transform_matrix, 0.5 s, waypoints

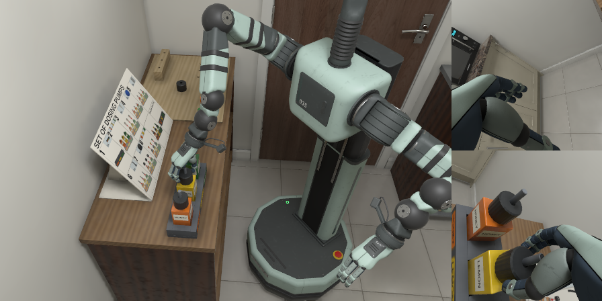R 533 -115 151, -1 -1 -100, 100 4 -1, 48, tips 12 9 104, 19 70 105, 5 69 105, -8 35 53. L 341 420 192, 1 1 -100, -100 5 -1, 81, tips 13 10 103, 18 -89 104, 3 -89 105, -11 -90 102. Base. Camera 849 584 1067, -38 -57 -73, -83 56 0
right matrix: -0.045 0.999 -0.006 0.533 0.999 0.045 -0.009 -0.115 -0.008 -0.006 -1.000 0.151; gripper: 0.048; thumb: 0.012 0.009 0.104; index: 0.019 0.070 0.105; middle: 0.005 0.069 0.105; ring: -0.008 0.035 0.053
left matrix: -0.052 -0.999 0.008 0.341 -0.999 0.052 0.007 0.420 -0.007 -0.008 -1.000 0.192; gripper: 0.081; thumb: 0.013 0.010 0.103; index: 0.018 -0.089 0.104; middle: 0.003 -0.089 0.105; ring: -0.011 -0.090 0.102
base: 0.000 0.000 0.000

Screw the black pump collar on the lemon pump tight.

right matrix: -0.900 0.436 -0.001 0.535 0.436 0.900 0.002 -0.114 0.002 0.001 -1.000 0.151; gripper: 0.056; thumb: 0.013 0.004 0.104; index: 0.019 0.072 0.105; middle: 0.005 0.073 0.105; ring: -0.008 0.034 0.055
left matrix: -0.052 -0.999 0.008 0.341 -0.999 0.052 0.009 0.419 -0.010 -0.007 -1.000 0.192
